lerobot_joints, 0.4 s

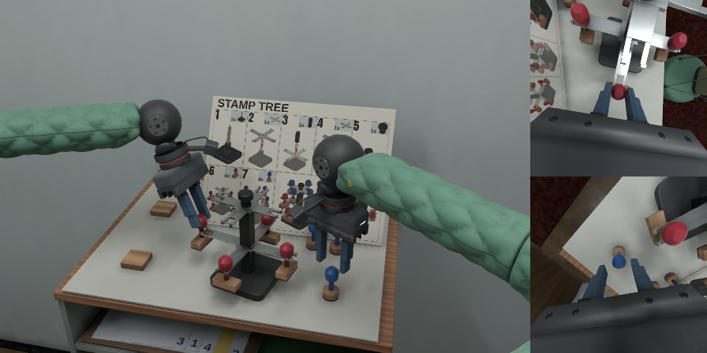R joints 86 44 -87 105 -93 91 -99, 771 -172 95, 0 0 -100, 35 94 0, 43. L joints 88 44 -89 103 102 -73 -38, 777 108 121, -3 -37 -93, -100 9 0, 25. Torso joints 596. Camera -49 -377 726, 81 34 -48, 38 -93 -1
{"right_j1.pos": 86.1, "right_j2.pos": 43.9, "right_j3.pos": -87.0, "right_j4.pos": 104.8, "right_j5.pos": -93.0, "right_j6.pos": 90.7, "right_j7.pos": -99.0, "right_grip.pos": 39, "left_j1.pos": 88.3, "left_j2.pos": 44.2, "left_j3.pos": -88.6, "left_j4.pos": 103.0, "left_j5.pos": 101.8, "left_j6.pos": -72.8, "left_j7.pos": -38.4, "left_grip.pos": 23, "t1.pos": 595.8}

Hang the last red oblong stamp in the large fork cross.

{"right_j1.pos": 84.5, "right_j2.pos": 43.9, "right_j3.pos": -87.7, "right_j4.pos": 104.6, "right_j5.pos": -94.6, "right_j6.pos": 89.1, "right_j7.pos": -99.2, "right_grip.pos": 39, "left_j1.pos": 87.9, "left_j2.pos": 42.3, "left_j3.pos": -88.5, "left_j4.pos": 102.8, "left_j5.pos": 101.1, "left_j6.pos": -72.5, "left_j7.pos": -37.1, "left_grip.pos": 0, "t1.pos": 595.8}
